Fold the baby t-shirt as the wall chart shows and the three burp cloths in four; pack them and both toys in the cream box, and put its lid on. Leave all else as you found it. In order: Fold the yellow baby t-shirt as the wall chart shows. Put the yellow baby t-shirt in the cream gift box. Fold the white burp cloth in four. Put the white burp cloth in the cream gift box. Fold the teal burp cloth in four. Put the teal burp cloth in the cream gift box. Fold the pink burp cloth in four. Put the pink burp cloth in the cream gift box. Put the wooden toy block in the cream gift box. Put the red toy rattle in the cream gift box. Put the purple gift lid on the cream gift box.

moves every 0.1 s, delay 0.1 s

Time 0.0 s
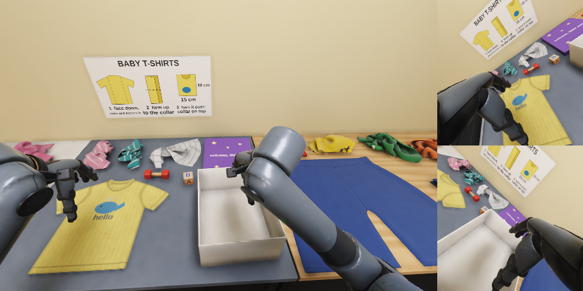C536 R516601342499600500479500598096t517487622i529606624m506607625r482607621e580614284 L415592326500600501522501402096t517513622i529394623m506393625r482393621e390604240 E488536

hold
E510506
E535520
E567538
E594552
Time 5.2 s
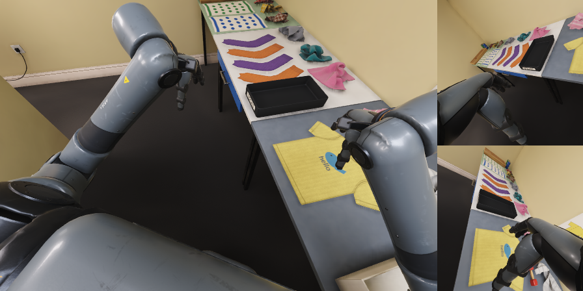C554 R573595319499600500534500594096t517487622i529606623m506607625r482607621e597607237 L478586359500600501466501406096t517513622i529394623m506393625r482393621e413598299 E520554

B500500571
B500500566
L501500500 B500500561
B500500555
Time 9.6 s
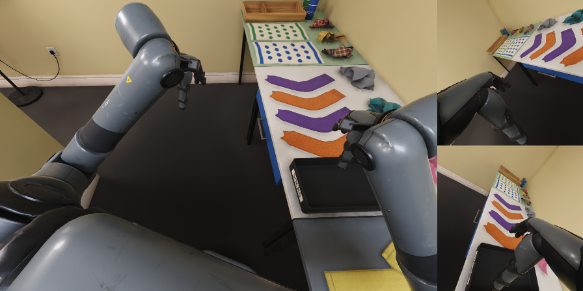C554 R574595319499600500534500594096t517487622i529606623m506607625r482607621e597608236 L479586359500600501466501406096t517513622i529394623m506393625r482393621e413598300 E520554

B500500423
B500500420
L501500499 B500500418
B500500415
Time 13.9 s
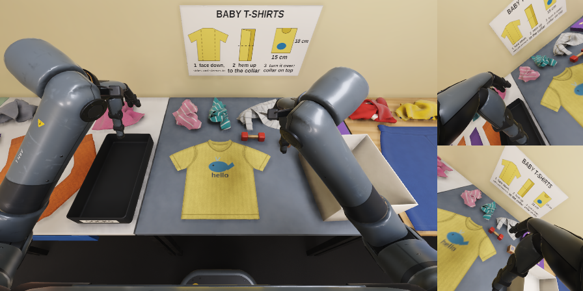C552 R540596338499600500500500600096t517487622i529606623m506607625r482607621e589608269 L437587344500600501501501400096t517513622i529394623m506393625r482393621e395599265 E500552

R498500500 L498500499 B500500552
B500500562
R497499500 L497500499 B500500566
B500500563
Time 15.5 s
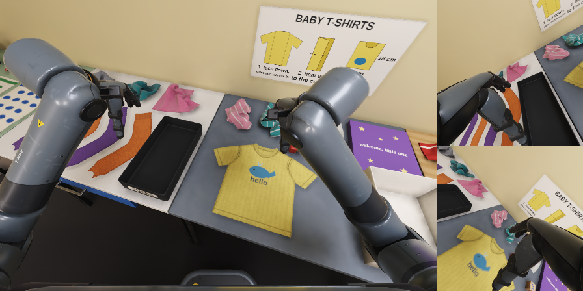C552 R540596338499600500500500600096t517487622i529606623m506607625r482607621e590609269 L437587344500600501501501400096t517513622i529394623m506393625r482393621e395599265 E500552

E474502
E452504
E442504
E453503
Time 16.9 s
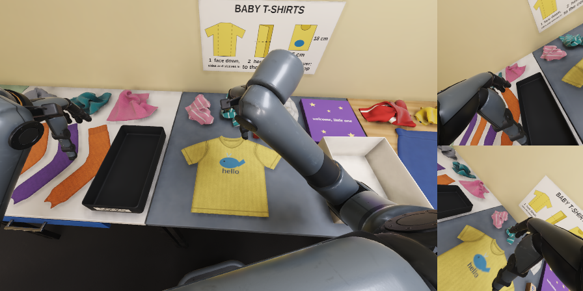C553 R512596346499600500473500596096t517488622i529606624m506606625r482606621e578608291 L413587325500600501522501402096t517512622i529394624m506394625r482394621e390599239 E486553

R494502510500491500500t500505501i500498500m500497500r500498500 L526504497500514500500t500495501i500502500m500503500r500502500
R493503511500489500500t500502500i500497500r500498500 L529506496500516500500t500498500i500503500r500502500
R492505512500489500500t500504501i500499500m500499500r500497500 L530507495500517499500t500496501i500501500m500501500r500503500
R493507512500489500500t500509502i500498501m500497501r500496500 L530509495500517499500t500491502i500502501m500503501r500505500
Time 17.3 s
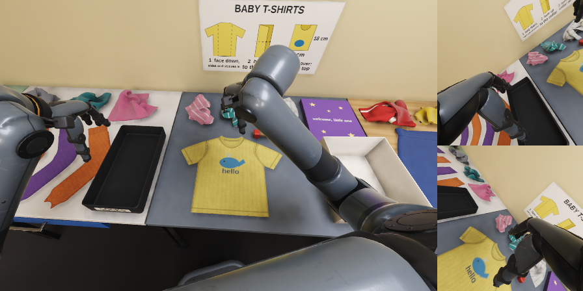C553 R508597351500600499458500591090t517494623i528598626m506603625r482603621e577607293 L425589324499600501498501400090t517506624i528402626m506397625r482397621e392601239 E486553

R493508512501489500500t500501500i500501499m500496500 L529510496500516500500t500499500i500499499m500504500
R493509512501490501500t500507501i500501500m500498500r500496500 L528511496500516500500t500493501i500499500m500502500r500504500
R494510512500490501500t500497499i500503499r500498500 L527512496500516499500t500503499i500497499r500502500
R494510511500489500500t500501499i500499499m500495500r500496500 L527514495500517499500t500499499i500501499m500505500r500504500
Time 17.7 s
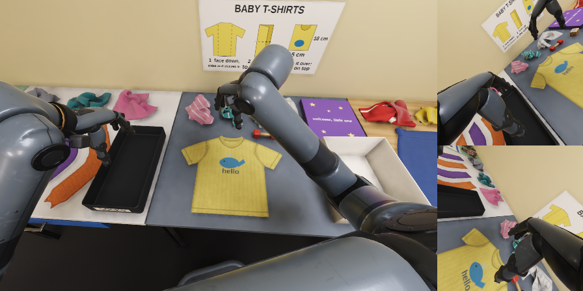C553 R505601356499600500444500583083t517500625i528598626m506600625r483598621e577606293 L438594322499600500474500403083t517500625i528402626m506400625r483402621e394602239 E486553

R493511511500489500500m500495500 L526515495500517499500m500505500
R493513511500490500500t500502499i500498499m500495500r500496500 L525516495500517500500t500498499i500502499m500505500r500504500
R494514510500490500500t500502500i500496500m500496500r500497500 L524517495500516500500t500498500i500504500m500504500
R495515510500489500500t500503500i500495500m500495500r500496500 L524517495500516499500t499497500i500505500m500505500r500504500
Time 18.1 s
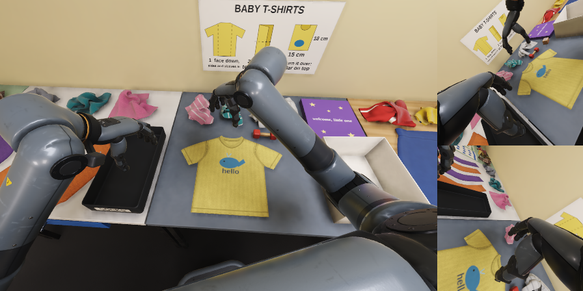C553 R502606361500600499432500573079t517500623i528596625m506594625r483594621e577605295 L449601320499600500450500413079t517500623i528404625m506406625r483407621e395604238 E486553

R495515510501489500500i500495500 L524518495500517499500i500505500
R494516511501489500500t500509501m500499500r500496500 L523519495500517500500t500491501r500504500
R494517511500489500500t500520500i499491501m500495500 L522520495500517500500t501480500i499509501m500505500
R495517510500490501500t499503500i500496500m500496500r500496500 L522521495500516499500t500497500i500504500m500504500r500503500
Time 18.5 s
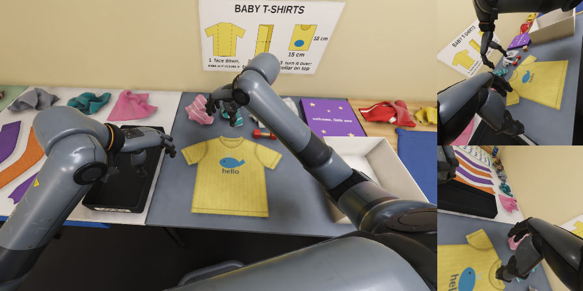C553 R500613366500600500420500561067t517507624i528590625m506590625r484589621e576604296 L459609318499600500430500428067t517493624i528410625m506410625r484411621e396605239 E486553

R495518509500490501500t500502500i500496500 L521521495500516499500t500498500i500504500
R495519509500489500500t500507498i499492499m500494499r500496500 L521521494500517500500t500493499i499508499m500506499r500504500e506505502
R495519510500489500500t500497500i500501500m500499500 L520522494500517500500t500503500i500499500m500501500
R495519510500490500500t500504500i500497500m500496500r500496500 L519523495500516500500t500496499i500503500m500503500r500504500
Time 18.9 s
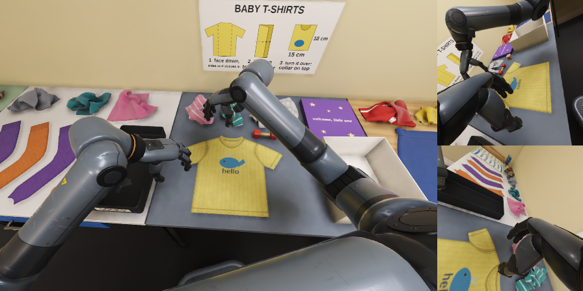C553 R498620369500600500413500549054t517514624i527583625m506585625r484586621e575604298 L467617316500600500416500445053t517486624i527417625m506415624r484414621e398606239 E486553

R495520509500490500500t500495500i500501500m500498500 L518523495500516500500t500504500i500499500
R496520509500489500500t500500499i500498500 L518523495500517499500t500500499i500502500m500503500r500502500
R496520509501489500500t500501500i500499500r500497500 L518523494500517499500t500499500m500501500r500503500
R496521509501490500500t500508500i500496500m500498500r500497500 L517524494500516500500t500492500i500504500m500502500r500503500
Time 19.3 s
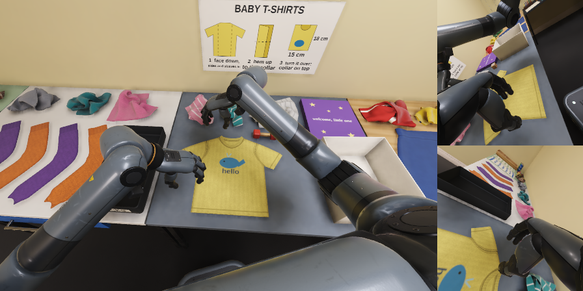C553 R496630374500600500405500532052t517513623i527582625m506582624r484582621e572602301 L476629314500600500404500471051t517486623i527418625m506418625r484418621e401608243 E486553

R496522509500490500500t500501500i500499500m500499500 L517524495501514500500t500499500i500501500m500501500
R496524509500490500500t500508499i500494499m500496500 L516526495500513499500t500493499i500505499m500504499
R496528509500491500500t500497500i500499500m500498500 L515529494500511500500t500504500i500501500m500502500
R496532507500492500500t500496500 L514532494500509500500
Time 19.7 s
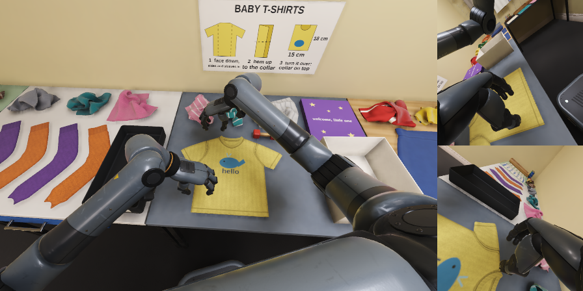C553 R494638377500600500402500519045t517518623i526578625m506580624r484580621e569601304 L482638312500600500401500489044t517482623i526421625m506420624r484420621e403608245 E486553

R497532507500493500500i500502500 L511531494500508500500
R498529506500493500500 L509528495500507499500e509507498
R498522504501495500500 L507522496501505499500
R499515502501497500500 L505515497501503500500
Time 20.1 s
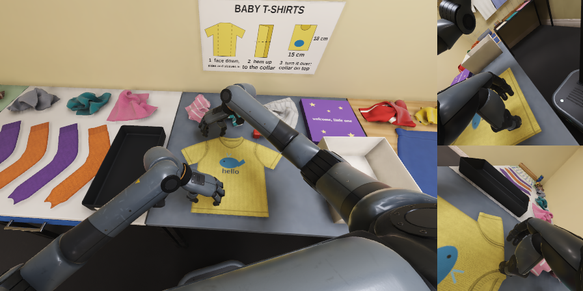C553 R492652380500600499400500508048t517515623i526579625m506579624r484580621e562600306 L488652310500600500400500502047t517485624i526421625m506421625r484420621e407611246 E486553

R500507501 L503507498
R500502500500499500500 L501502499
R500500500
hold
